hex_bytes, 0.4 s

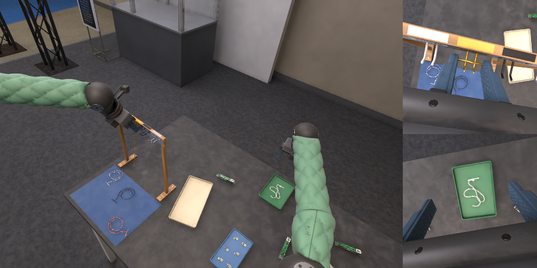R 448 764 672, 15 97 21, 81 0 -59, 106. L -226 617 688, 30 88 36, 77 0 -64, 34. Camera 962, 5 68 73, 100 -7 0

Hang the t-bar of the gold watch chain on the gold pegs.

7FF8047FF8008008000A680080280580080080095D
